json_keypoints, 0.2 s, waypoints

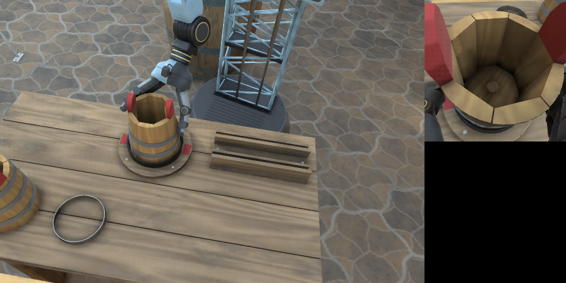R 682 -101 886, 74 -5 -68, -1 -100 7, 136, tips 0 -82 177, 30 94 176, 0 78 180, -30 94 176. Base. Camera 1201 246 1630, -56 -18 -81, -39 92 7
{"arm": {"points": [594.1, -94.4, 967.2, 683.1, -23.0, 880.7, 681.5, -178.9, 891.5], "thumb": [0.0, -81.6, 176.7], "index": [30.3, 94.4, 176.2], "middle": [0.0, 78.0, 179.5], "ring": [-30.3, 94.5, 176.1]}, "base": [0.0, 0.0, 0.000]}

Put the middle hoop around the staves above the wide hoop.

{"arm": {"points": [595.7, -94.2, 965.7, 684.1, -28.3, 878.7, 682.5, -173.7, 889.2], "thumb": [0.0, -82.6, 176.7], "index": [30.3, 94.9, 176.6], "middle": [0.0, 76.9, 179.5], "ring": [-30.3, 94.1, 176.3]}, "base": [-0.2, 0.0, 0.000]}
